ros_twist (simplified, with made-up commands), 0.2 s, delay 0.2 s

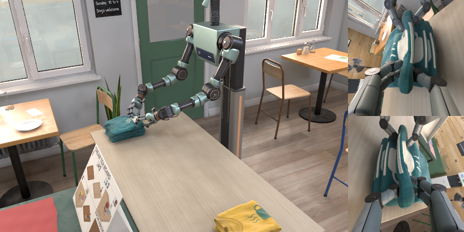R 657 -74 83, 59 64 -49, 63 0 77, 4, tips 0 -9 143, 12 12 146, -12 12 145. L 656 49 82, 60 -64 -48, -62 0 -78, 5, tips 0 9 143, 12 -13 146, -12 -13 146. Base. Camera 1238 1859 1035, -38 -82 -43, -90 44 -4

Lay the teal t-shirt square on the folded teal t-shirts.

right_twist: {linear: {x: -0.004, y: 0.002, z: 0.006}, angular: {x: 0.01, y: 0.47, z: 0.00}}
right_gripper: {position: 0.019}
right_thumb: {thumb_x: 0.000, thumb_y: -0.009, thumb_z: 0.003}
right_index: {index_x: 0.000, index_y: 0.000, index_z: 0.000}
right_middle: {middle_x: 0.000, middle_y: 0.015, middle_z: 0.003}
left_twist: {linear: {x: -0.005, y: 0.002, z: 0.006}, angular: {x: 0.03, y: 0.40, z: 0.00}}
left_gripper: {position: 0.020}
left_thumb: {thumb_x: 0.000, thumb_y: 0.014, thumb_z: -0.001}
left_index: {index_x: 0.000, index_y: 0.000, index_z: 0.000}
left_middle: {middle_x: 0.000, middle_y: -0.008, middle_z: -0.001}
cmd_vel: {linear: {x: 0.000, y: 0.000}, angular: {z: 0.00}}
